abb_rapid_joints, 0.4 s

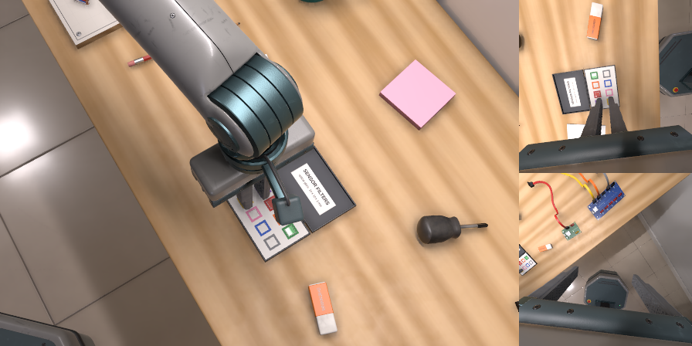R joints 106 0 -76 72 -79 108 -104, 595 94 1041, 0 0 -100, 0 -100 0, 128. L joints -33 113 23 113 103 -71 -13, 488 493 839, 0 0 -100, -71 -71 0, 15. Torso joints 555. Camera 540 273 1561, -7 33 -94, 97 23 1
T_ROB_R: MoveAbsJ [105.6,0.1,-76.0,72.1,-78.9,107.7,-104.4], vmax, fine, tool0;
T_ROB_R: g_MoveTo 128.0;
T_ROB_L: MoveAbsJ [-33.5,112.6,22.8,112.8,102.7,-71.4,-13.3], vmax, fine, tool0;
T_ROB_L: g_MoveTo 15.1;
Set_torso [555.2];

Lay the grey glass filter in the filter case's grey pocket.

T_ROB_L: MoveAbsJ [-29.9,110.9,21.4,112.2,103.1,-74.1,-9.5], vmax, fine, tool0;
T_ROB_L: g_MoveTo 17.3;
